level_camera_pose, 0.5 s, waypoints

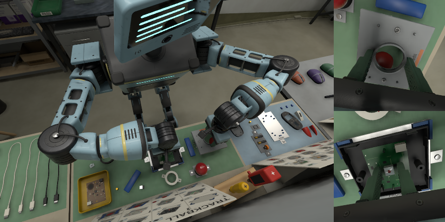R 9 701 210, 0 100 0, -96 0 -29, 28. L 211 659 268, -3 100 1, -28 -2 96, 57. Base. Camera 727, 2 85 52, 100 -3 0
R502675302500600500404500471028 L553665317497600501472498596057 B500500500

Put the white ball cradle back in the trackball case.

R503669301500600501404500471068 L553665317497600501472498596045
